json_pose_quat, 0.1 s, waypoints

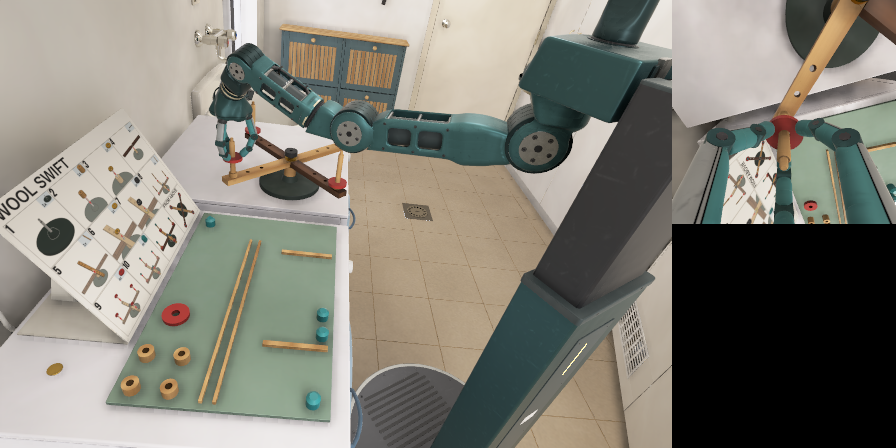R 595 404 160, 0 0 -100, -98 -22 0, 32, tips 0 -22 152, 21 12 153, -23 13 153. Base. Camera -301 677 621, 67 -46 -58, -50 -86 12
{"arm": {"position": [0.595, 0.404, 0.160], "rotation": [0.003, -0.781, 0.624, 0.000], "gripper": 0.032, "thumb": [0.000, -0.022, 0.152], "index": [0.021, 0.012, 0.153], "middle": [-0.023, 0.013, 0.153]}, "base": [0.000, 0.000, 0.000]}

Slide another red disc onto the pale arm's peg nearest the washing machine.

{"arm": {"position": [0.595, 0.404, 0.120], "gripper": 0.018, "thumb": [0.000, -0.014, 0.149], "index": [0.009, 0.005, 0.148], "middle": [-0.011, 0.006, 0.148]}}
